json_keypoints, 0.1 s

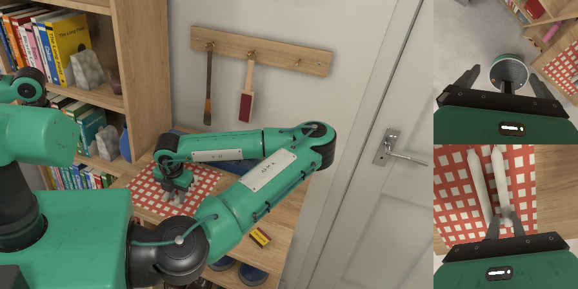R 414 -238 27, 15 -9 -99, -50 -87 0, 26. L 485 128 164, 0 0 -100, 0 -100 0, 110. Base. Camera -296 -261 744, 80 -10 -59, -9 -99 5
{"right": {"points": [396.7, -227.6, 145.5, 425.8, -218.2, 27.2, 402.7, -258.5, 27.4]}, "left": {"points": [485.1, 128.0, 284.0, 484.8, 63.0, 164.0, 484.7, 193.0, 164.0]}, "base": [0.0, 0.0, 0.000]}

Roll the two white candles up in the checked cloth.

{"right": {"points": [400.8, -236.6, 169.0, 428.4, -226.7, 50.3, 405.2, -266.9, 50.6]}, "left": {"points": [484.9, 128.0, 284.0, 484.8, 63.0, 164.0, 484.7, 193.0, 164.0]}}
